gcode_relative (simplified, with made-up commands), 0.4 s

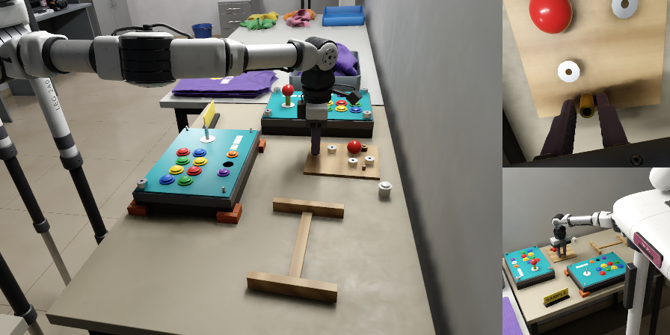R 841 254 32, -1 -1 -100, 21 -98 1, 24. Base. Camera 1004 -554 480, -33 78 -52, 93 35 -7

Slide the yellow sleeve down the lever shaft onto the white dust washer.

G91 G1 X0.0 Y0.1 Z-0.3 A0.0 B0.0 C0.0 S0.3
